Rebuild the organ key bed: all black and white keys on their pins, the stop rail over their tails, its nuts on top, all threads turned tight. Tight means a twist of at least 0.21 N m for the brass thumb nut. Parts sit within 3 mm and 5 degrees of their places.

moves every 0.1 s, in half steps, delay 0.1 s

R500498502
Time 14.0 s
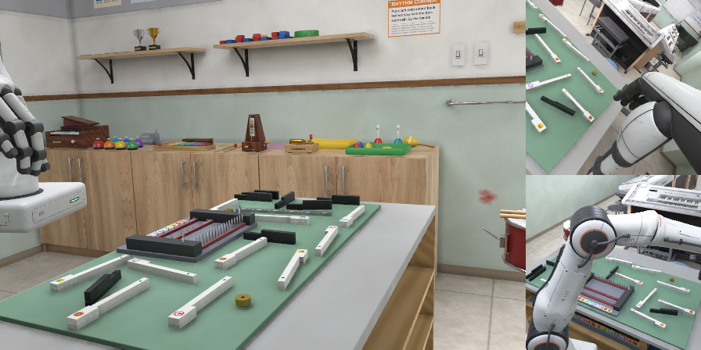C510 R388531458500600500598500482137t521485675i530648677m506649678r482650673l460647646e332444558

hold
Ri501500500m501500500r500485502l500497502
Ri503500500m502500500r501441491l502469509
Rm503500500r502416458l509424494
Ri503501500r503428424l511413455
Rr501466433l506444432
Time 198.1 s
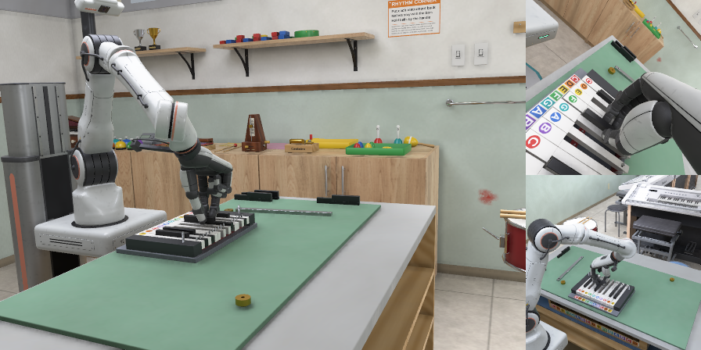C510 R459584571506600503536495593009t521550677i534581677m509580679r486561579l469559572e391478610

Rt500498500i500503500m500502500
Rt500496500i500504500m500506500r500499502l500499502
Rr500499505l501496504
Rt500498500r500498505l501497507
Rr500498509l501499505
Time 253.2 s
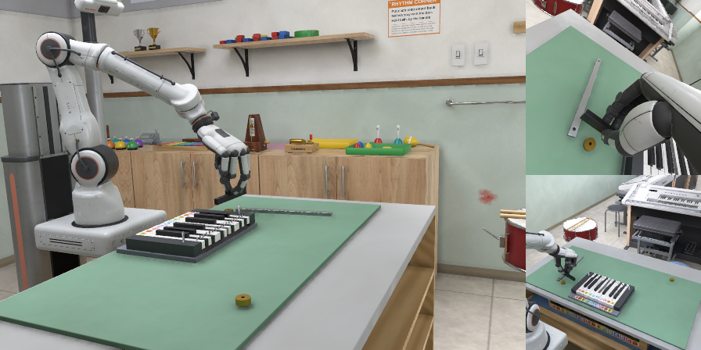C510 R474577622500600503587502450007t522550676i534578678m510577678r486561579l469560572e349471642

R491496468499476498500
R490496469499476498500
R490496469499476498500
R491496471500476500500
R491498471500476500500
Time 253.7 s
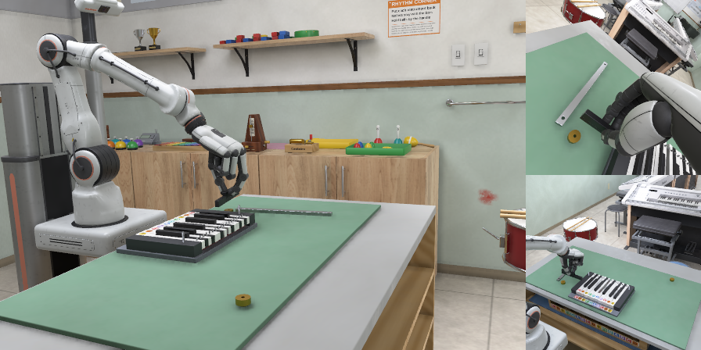C510 R471577614500600503596500471007t522550676i534578678m510577678r486561579l469560572e347472647

R490496469500476500500
R491496468500476500500
R492496470500476500500
R489498467500472500500
R487496459502466499500
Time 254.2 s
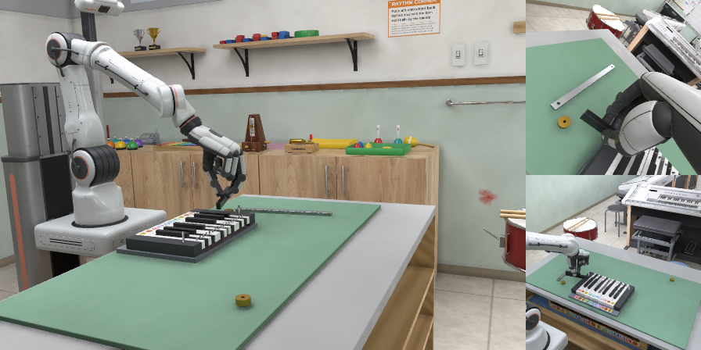C510 R469576607500600504600501493007t522550676i534578678m510577678r486561579l469560572e353471649

R486496455502462499500
R486496450500458500500
R482496439500448500500
R478496428501440502500
R476498424502436503500
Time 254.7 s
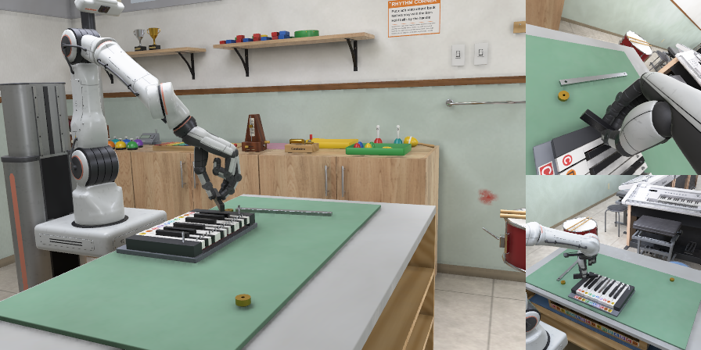C510 R465574593500600504594499534007t522550676i534578678m510577678r486561579l469560572e366469642

R475498422502432503500
R476498420502432503500
R475500422502434503500
R478504432500440504500
R481508444500452504500
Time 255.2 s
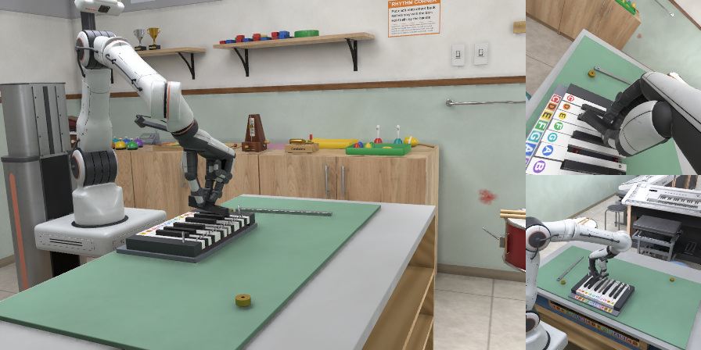C510 R459574572498600504557497582007t522550676i534578678m510577678r486561579l469560572e385474618

R487514464500468504500
R491518480500482504500i498492498m498488494
R496512493498490505500
hold
R498498501498500501500
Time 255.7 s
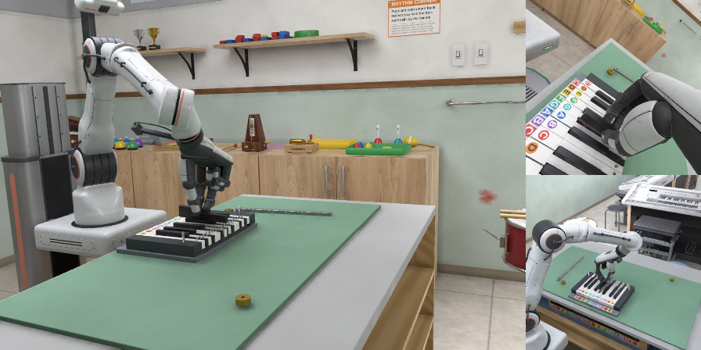C510 R457577565495600504537498593007t522550676i533579678m509576678r486561579l469560572e393480607

hold
hold
R497498504501498497500
R497500504500498496500
R497504502500500496500
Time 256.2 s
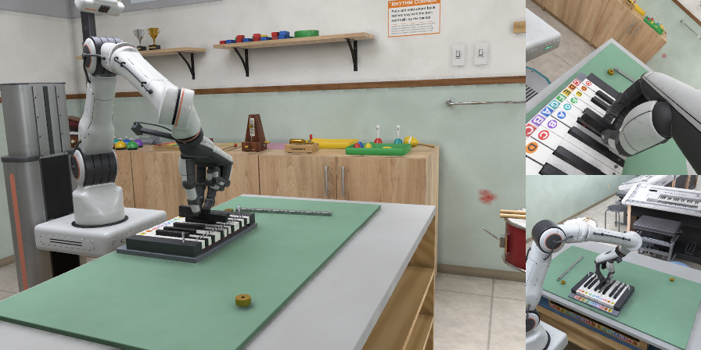C510 R457577565496600504537497593007t522550676i533579678m509576678r486561579l469560572e393479607

R497506502
R498510501
R498510501
R498510501
R498510501
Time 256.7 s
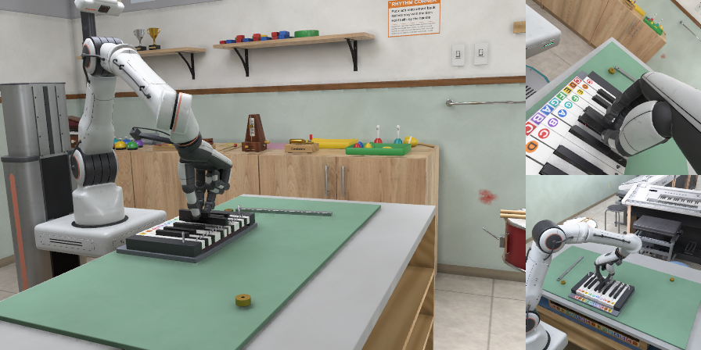C510 R456579565498600504537497593007t522550676i533579678m509576678r486561579l469560572e393479607

R498510501
R498510501t500519493i499492496
R497506502497500495500
R498498501500500500500
hold
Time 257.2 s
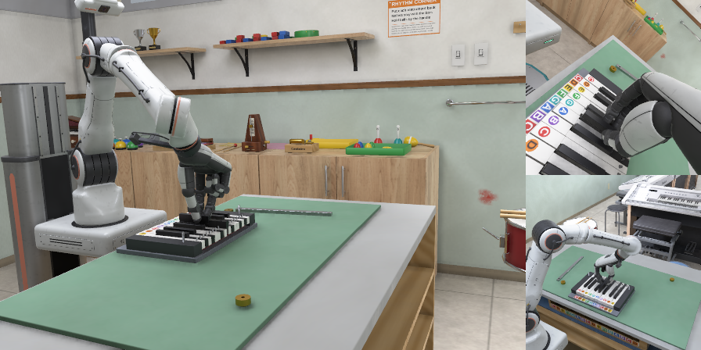C510 R456581565499600503537497593007t522550676i534578678m509576678r486561579l469560572e393479607

hold
hold
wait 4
R498496501
R500494500503500501500
R500492500504500503500
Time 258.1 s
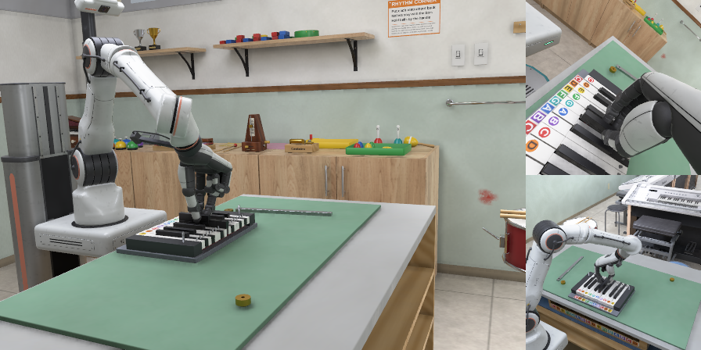C510 R456581565498600504537497593007t522549676i534578677m509576678r486561579l469560572e393480607

R500494500504500503500
hold
R498500501
R498504501
R498506501
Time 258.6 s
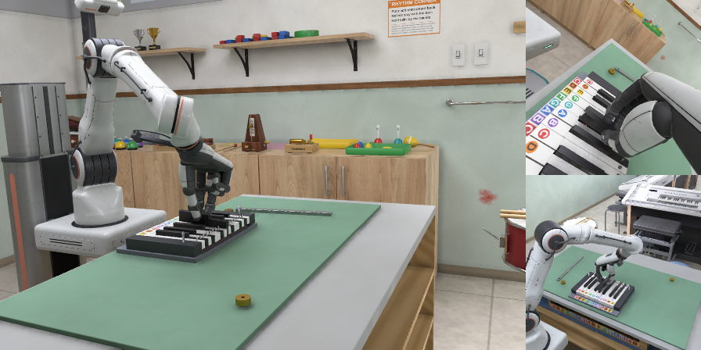C510 R457580565496600507537495593007t522549676i534578677m509576678r486561579l469560572e394481606

R498506501
R497504502499500498500
R495504503496500493500
R493502504494500490500
R493502504494500490500
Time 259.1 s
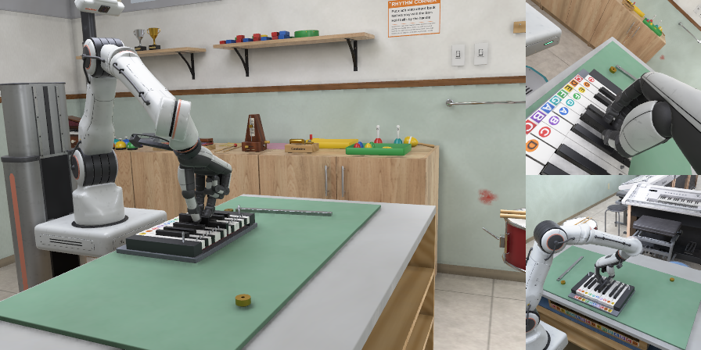C510 R456582565500600505537496593007t522549676i534578677m509576678r486561579l469560572e393480606

R494504501495500491500
R497506502
Rt499518495
R500498500
hold
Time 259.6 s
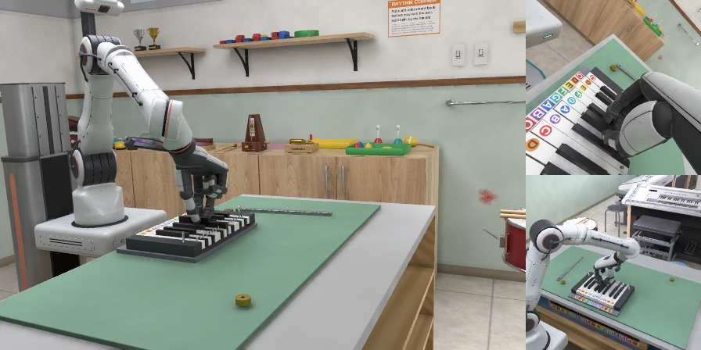C510 R456583566505600502537496593007t522550676i534578677m509576678r486561579l469560572e391478608

hold
hold
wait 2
Rt500509497i499496499m500494497
R498500501502500499500t500500499i500499500m500499500
Rt500499500i500501500m500501500
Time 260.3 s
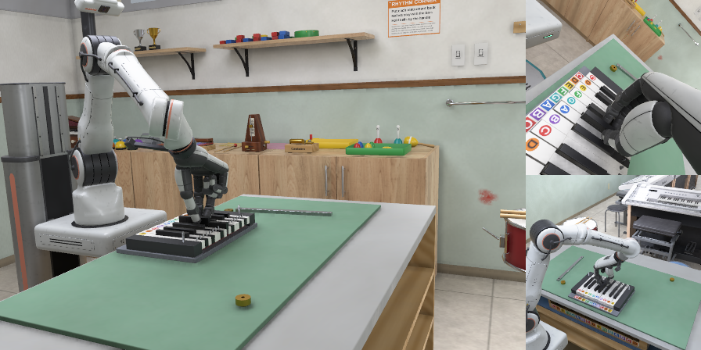C510 R456583566504600502537496593007t522549676i534579678m509577678r486561579l469560572e391478608

R497500499t500498500i500502500m500502500
Ri500503500m500503500
Rt500496501i500503500m500503500
R498500501t500494501i500506500m500509500r500498505l501497503
Rt499493501i500507501m500510500l500498504
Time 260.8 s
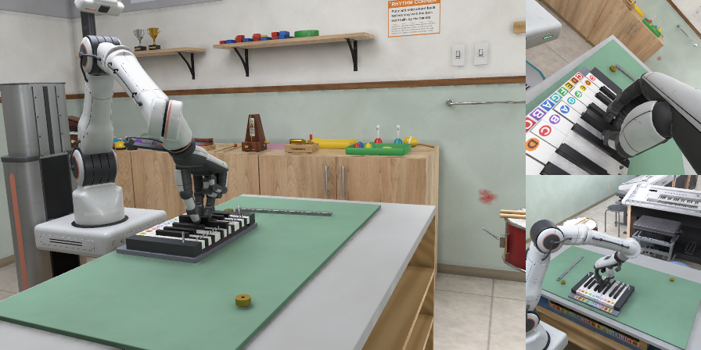C510 R456583566505600503537495593011t522549676i534581677m509580678r486561579l469560572e391479608

Rt499492501i500508501m500510500r500497510l501497508
Rt499492501i500507501m500508501r500499506l500500505
R497500499t499491501i500507501r499500505l501499503
R497496499i501507501r500500503l500500502
R498486497t500491502i501507502r500500503l500500502
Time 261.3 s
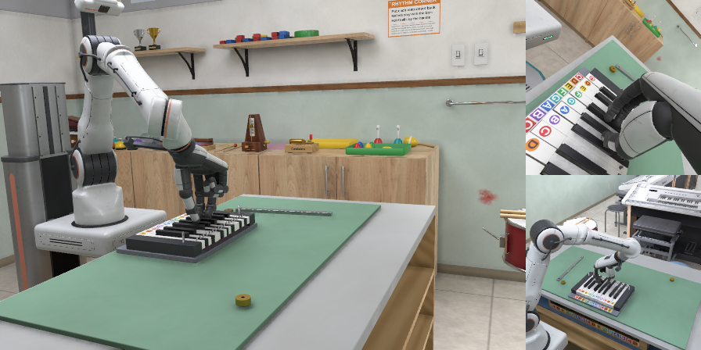C510 R456582566505600503537495593020t521547675i533586677m509590677r486558589l469556580e391478608

R498474497t500491502m500499500r500500503l500500502
R497474499t500494502i500498500m500496500r500499502l501500502
R499486503t500504500i500495500r500499502
Rt500508499i500495499m500497500l501500502
Rl500499502
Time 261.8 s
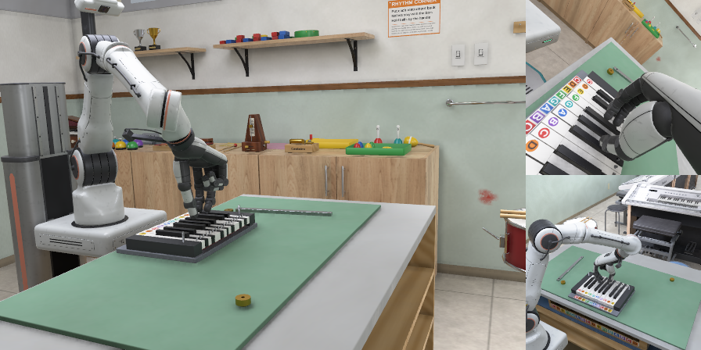C510 R456578565505600503537495593027t521540677i534588678m509588678r486557593l470556583e390478609

hold
R498498501t500502500
hold
R497498502l501500500
hold
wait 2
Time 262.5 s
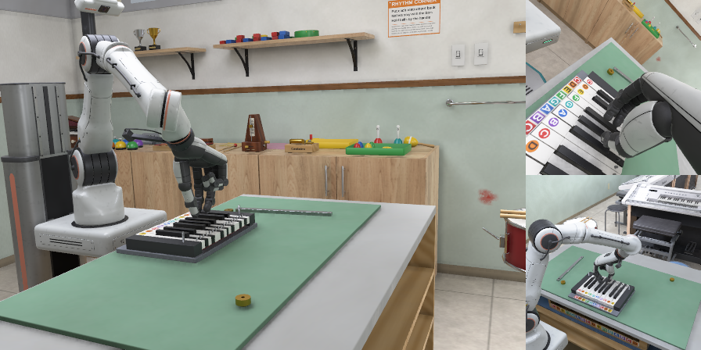C510 R455578565505600503537495593019t521546677i534587678m509587678r486557594l470555585e390478609

Rt500498500i500503501m500499500
Rt500486503i499518504m499489491
Rt500465503i496536504m498474466
Rt500448500i492548500m499478445
Rt501456497i494543495m501490445
Rt500470495i492526494m501499467
Ri494511496m501498486
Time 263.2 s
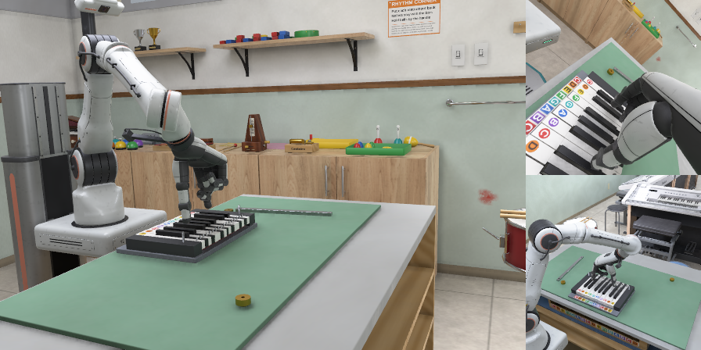C510 R455578565505600503537495593081t521497679i527637680m507561623r486557594l470555585e390478609

Rm501499492
hold
hold
hold
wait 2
R508486510t500505501i500488502
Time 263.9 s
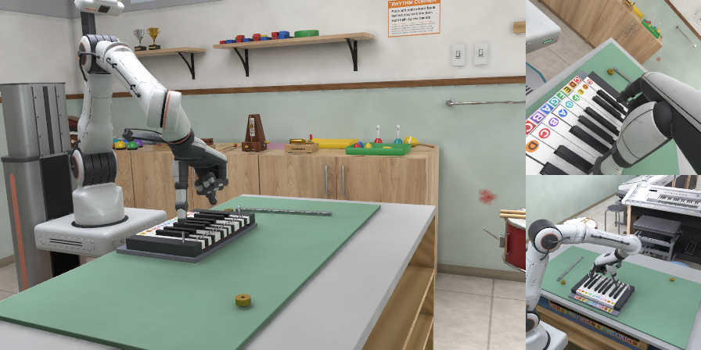C510 R455578565505600503537495593099t521484675i521648676m509562605r486557594l470555585e390478609

R522474522499500503500t500511501i500482502
R540476544t500513501i500483501
R557488562501500502500t500513500i500487500
R571496577t500512500i500488500
R579502584t500513500i500487500
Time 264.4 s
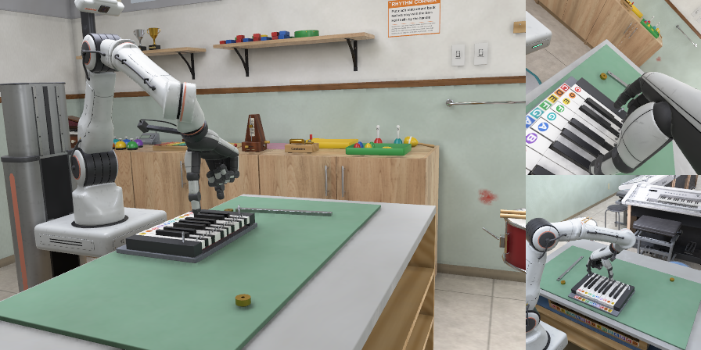C510 R464574574503600503537496593075t521498677i521628678m509562605r486557594l470555585e391477613

R582504589502502499500t500513500i500487497
R583506591t500512500i500488490
R582508589t500510499i501488482
R582508589503500496500t500510494i502489482
R582508589t500510487i502490489
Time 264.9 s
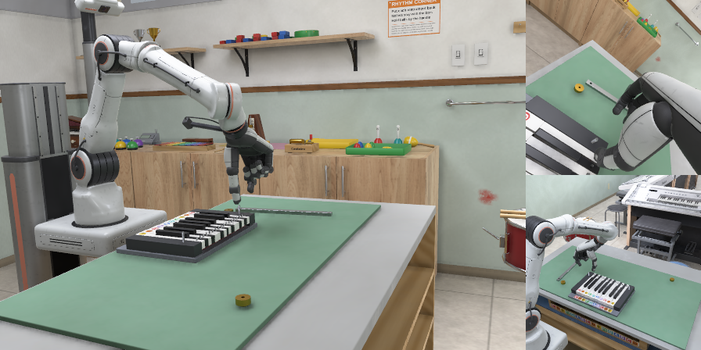C510 R486575597501600504537496593046t521517676i522606668m509562605r486557594l470555585e398478619

R581510588t501509484i502490496
R575510582503500498500t500504490i501494499
R567514575t502507490i501496500
R552518556t502511494i500498500
R534520536t502511495
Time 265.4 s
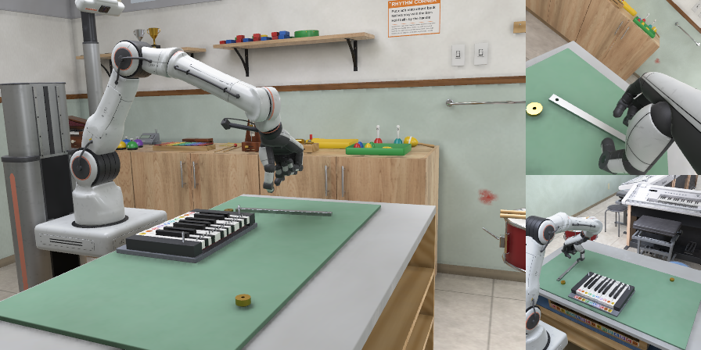C510 R507579620499600505537495593027t522530660i524593656m509561605r486557594l470555585e410482622

R516512516t499498501i500498499
R503506505t500503498i501493497m500500497r500500497l500501498
Rt501503499i500499500m499500500r499500500l500500499
Rt501506497i500497499m500500499r500500499l500500499
Rt500502500i499504501m500500502r500500502l500500501
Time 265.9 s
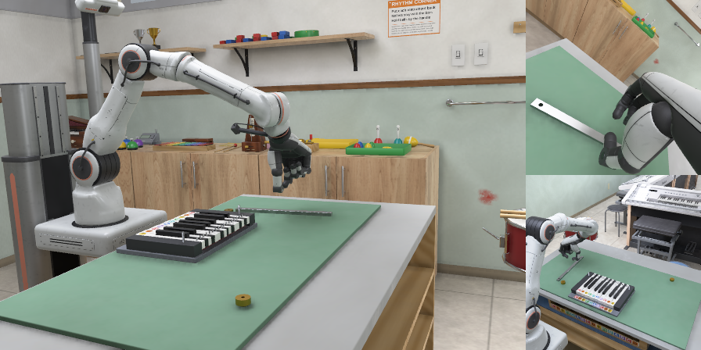C510 R512582626501600506537495593014t524539654i525588655m509561603r486557592l470556584e413483623

Rt500500501r500500501
R498498497
Ri500501501
hold
hold
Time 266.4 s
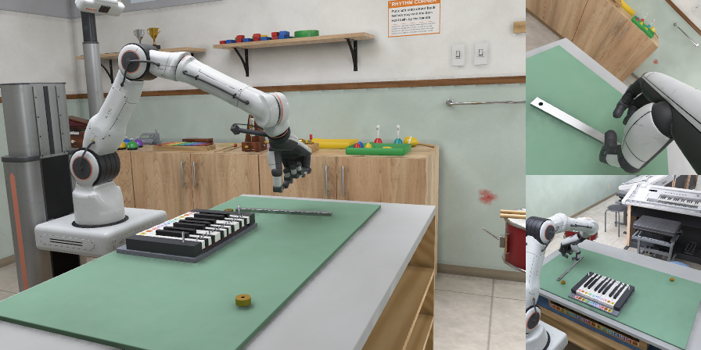C510 R512582625501600506537494593014t524541655i524592656m509561605r486557594l469556584e413483623

R496520500
R494542501499500498500
R493560504
R492564502497500499500
R494554501
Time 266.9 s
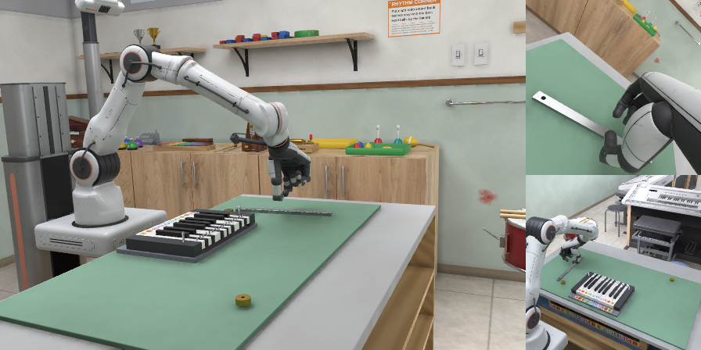C510 R511590625502600505537494593015t524541655i525592657m509561605r486557594l469556584e415485622

R497536499
R497514499
hold
hold
hold
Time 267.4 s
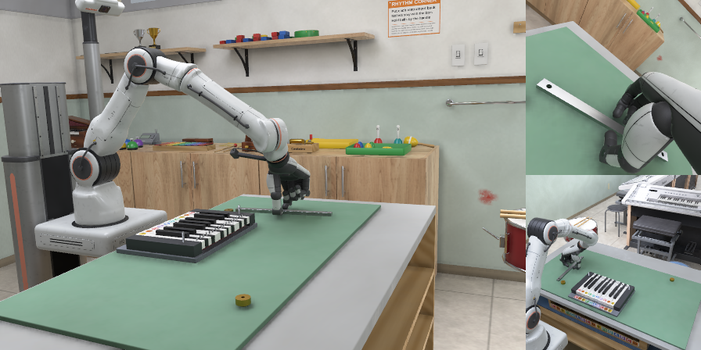C510 R511599625502600504537495593015t524541655i525592657m509561605r486557594l469556584e417486622

R500500500
R500502500
R498504501
R497504499
R497506499
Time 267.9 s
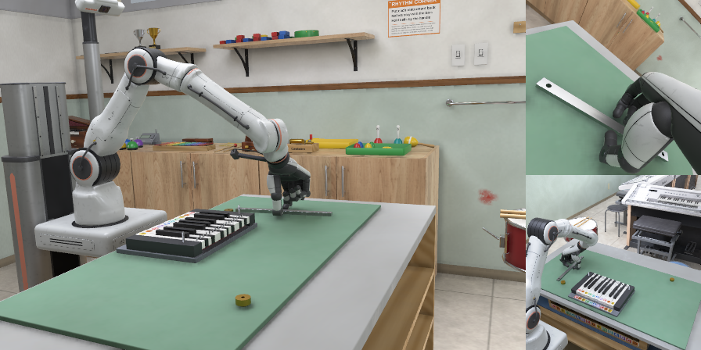C510 R511600625502600504537495593014t524541654i525592657m509561605r486557594l469556584e417487622

R498498501
hold
hold
R497498499
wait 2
Rt500505500i500495500
hold
Rt500505500i500495500
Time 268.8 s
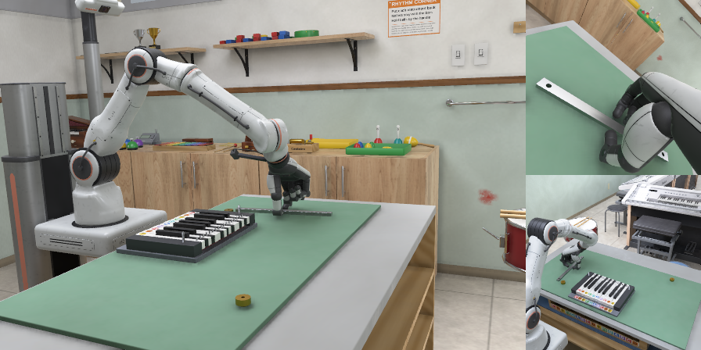C510 R511599626502600504537495593012t524543655i525590657m509561605r486557594l469556584e417487622

Ri501495500
Rt500502500i501495500
Rt500502500i501495500
Rt500503500i500495500
Rt500501498i500497498
R497500499t501507496i501492495m500501497r500501497l501500497
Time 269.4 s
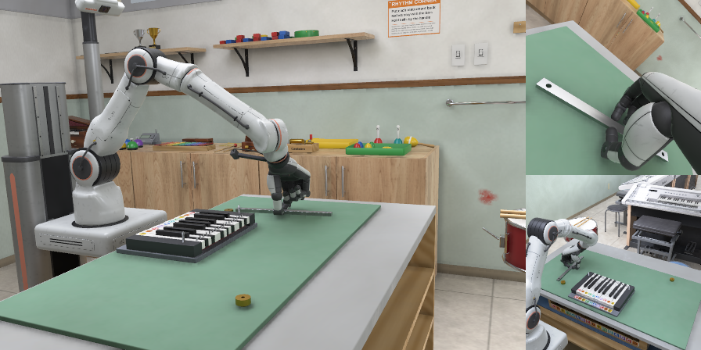C510 R511599626502600504537495593004t524547655i525583658m509561605r486557594l469556584e417487622

Rt502513493i503487492m500499495r500500496
Rt502515493i503486492m500500495r500500496l501501496
R498500501t502516494i503485493m500500495r500500496l501501496
Rm500500495r500500496
R497502499m500500496r500501496l501501497
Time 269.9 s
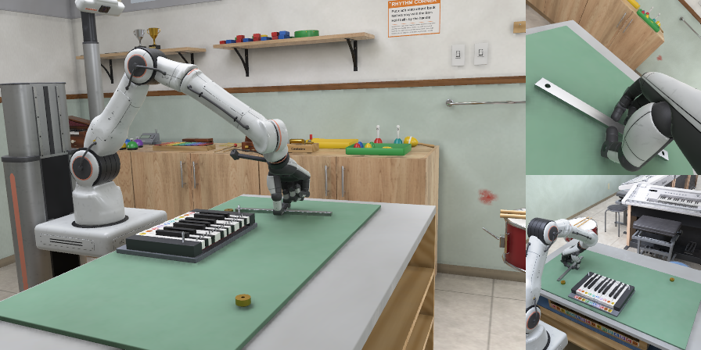C510 R511600626502600504537495593002t525548654i526582656m509562598r486557588l470557579e417487622

R497502499m500500496r500501496l500501497
Rm500500496r500501496l500501497
hold
R497500499m500501496r500501496l500501497
hold
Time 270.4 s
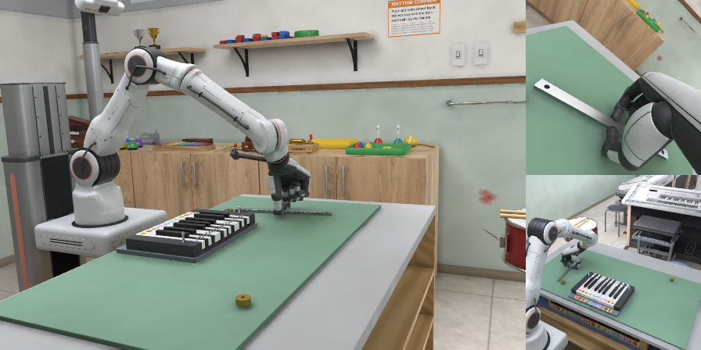C510 R511600626502600504537495593002t525549654i527582656m509561592r486558583l470558575e417487622

hold
Rt502515493i502485492m500501499r499501499l501499503
hold
hold
Rl502499503
hold
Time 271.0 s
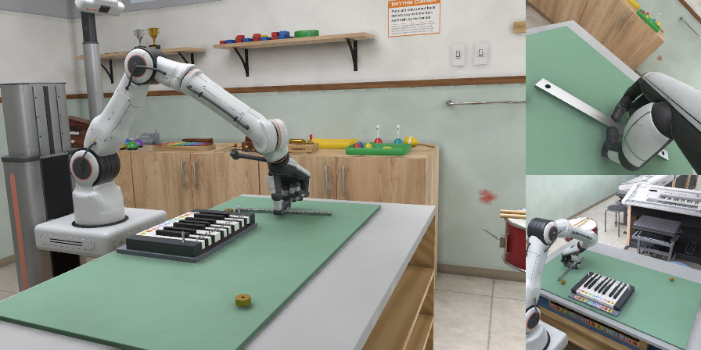C510 R511600626502600504537495593003t524548654i526582656m509563589r486559581l469558576e417487622

Rl502498502
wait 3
R497488499
R495472496501504502500
R484456479501516502500
R469448457500530500500
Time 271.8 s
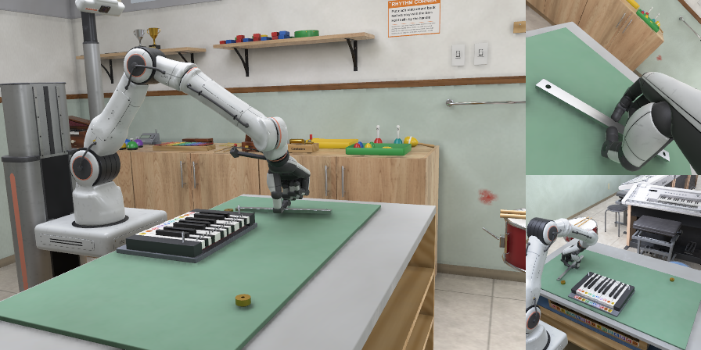C510 R511597625501600504538495592003t524548654i526582656m509563589r486559581l470556578e416486622

R450450431502548499500
R437458411502562499500
R429468402500568500500
R430472404498568501500
R430476404498568501500
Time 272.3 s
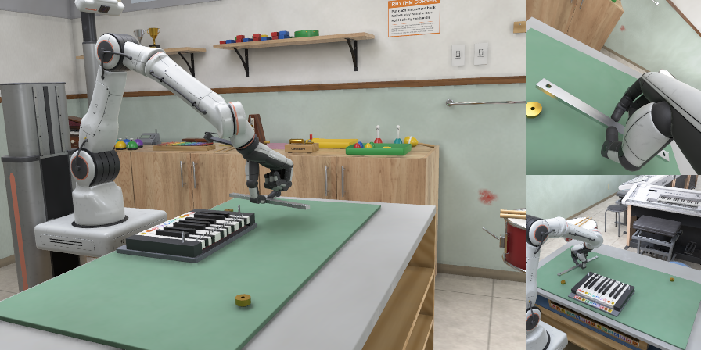C510 R498586606503600505576494565003t524548654i526582656m509563589r486559581l470556578e395475624

R430476404498568501500
R430478404497570502500
R431480405497570502500
R431482405497568502500
R434486406497566502500
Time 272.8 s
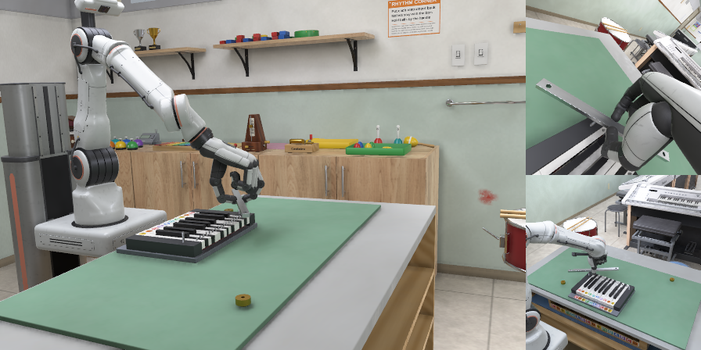C510 R479581580505600503600494505003t524548654i526582656m509563589r486559581l470556578e376470633

R444490419497558502500
R454496434497548502500
R471508457496530505500
R485516477496516505500
R495512491
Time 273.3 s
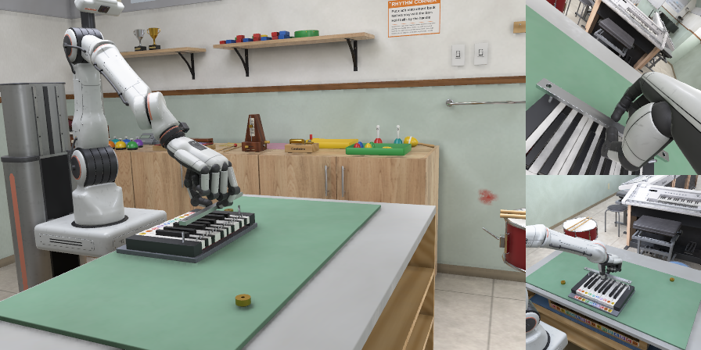C510 R465579560505600500590495457003t524548654i526582656m509563589r486559581l470556578e369469639

hold
hold
hold
hold
hold
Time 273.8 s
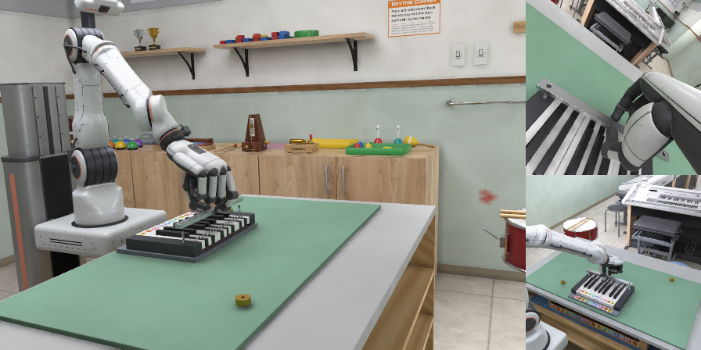C510 R465581559504600498589496455003t524548654i526582656m509563589r486559581l470556578e370469638

R501500502
hold
hold
hold
R497500499502500499500
R494502501503500498500
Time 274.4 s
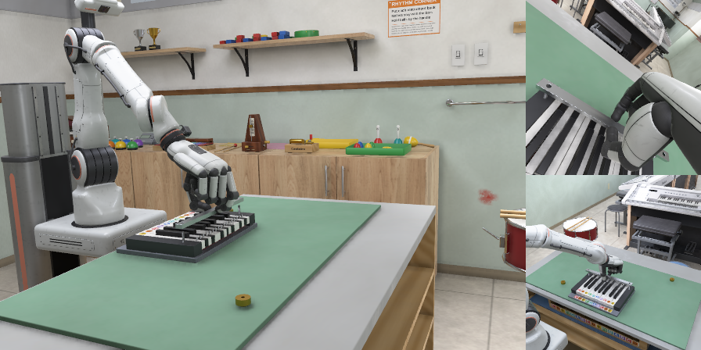C510 R465581559504600498589496456003t524548654i526582656m509563589r486559581l470556578e370469638

R494504501503500498500
R496506500
R500508500502502499500
R500510500
R500510500
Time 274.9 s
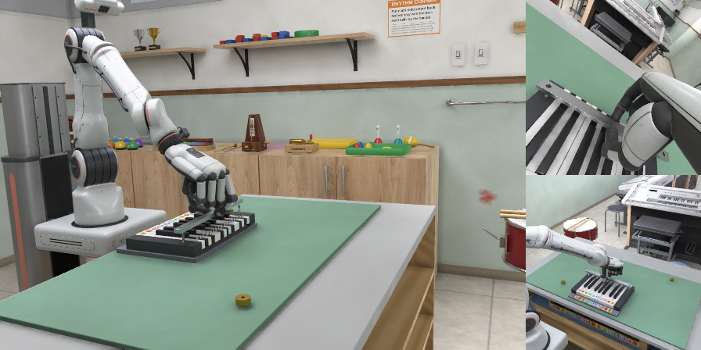C510 R464583560505600501589496455003t524548654i526582656m509563589r486559581l470556578e371469638

R500508500
R498498501
hold
hold
hold
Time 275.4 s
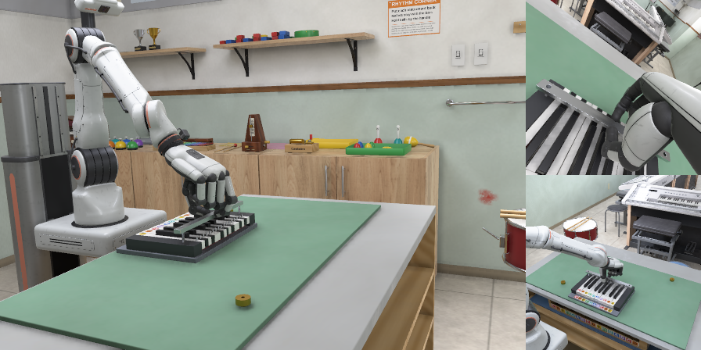C510 R464584560505600501589496455003t524548654i526582656m509563589r486559581l470556578e371469637

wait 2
R501498502
R503498501501500502500
R504498500
R503502501501498502500
R500504500
R498506501
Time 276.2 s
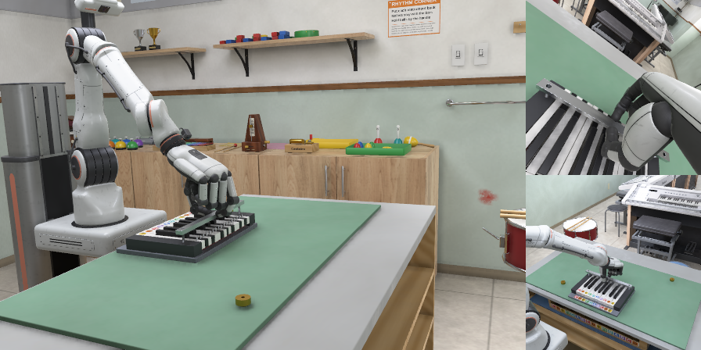C510 R465584560504600501589497455003t524548654i526582656m509563589r486559581l470556578e372469636

R498506501
R498506501
R500504500
R500504500
R498504501
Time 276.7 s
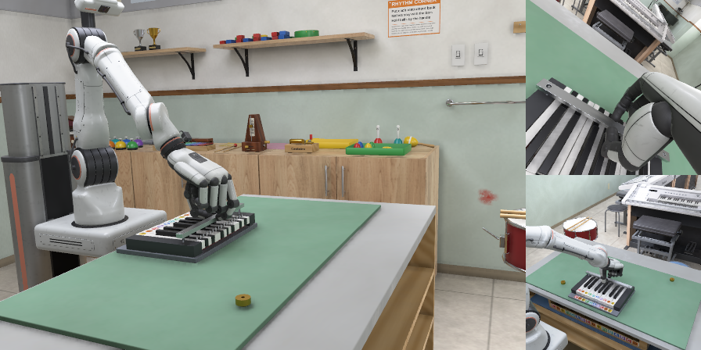C510 R465586560504600502589497455003t524548654i526582656m509563589r486559581l470556578e372470635

hold
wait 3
Rt501512495i502488494l500499501
Rt501505498i501495498
Rt500499500i500501500r500500499l500501500
Rr500499500l501501500
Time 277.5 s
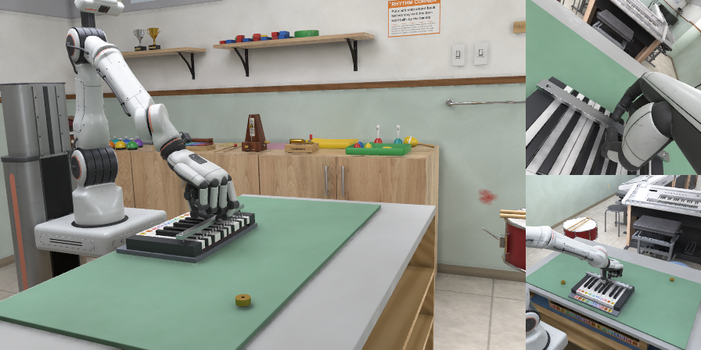C510 R465587560504600501589497455003t525548654i526582657m509563589r486559581l469555578e373470635

Rt500498500i500502500r500500501
Rt500494500i499507500m500499505r500499503l501500502
Rt499489500i498512500m500499508r500500505
Rt499489501i498513500m500499508r500499504l501499505
Rt499493501m500500509r500499509l501499503
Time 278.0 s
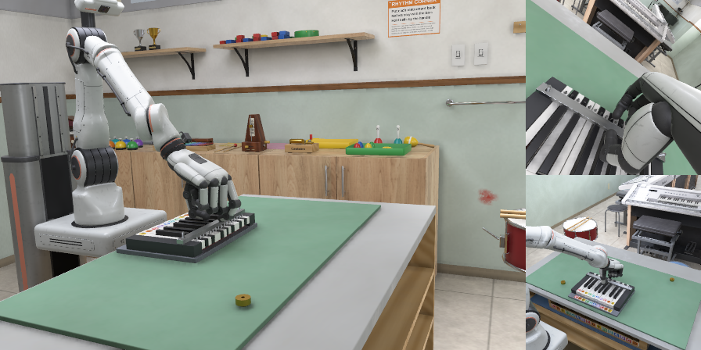C510 R465587560504600501589497455016t524540654i524592657m509562595r486558585l469556580e372470635

Rm500500508
Rr500499506l500500502
hold
Rm500500501
Rr500500501
R500498500
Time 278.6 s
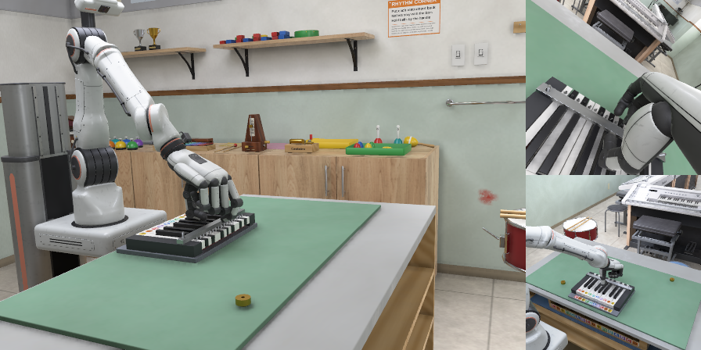C510 R465587560504600502589497455023t523535655i524598657m509562605r486557593l469555584e373470635

R500494500
R500488500
R498476501
R498468501
R498476501
hold
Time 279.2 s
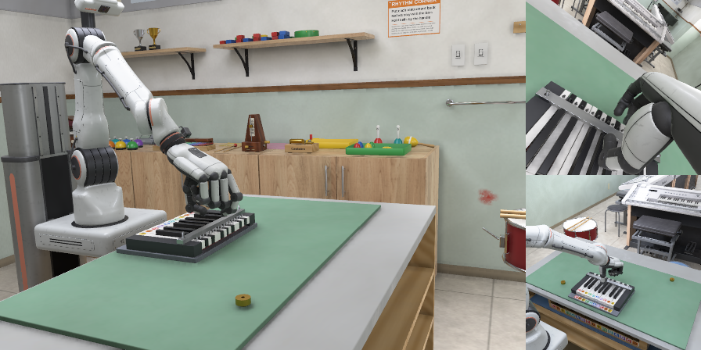C510 R465582560504600501589497455023t523535655i524598657m509562605r486557594l469555584e371469637

hold
R499486510500504500500
R500474525501506502500
R501476543501510502500
R504492557501516502500
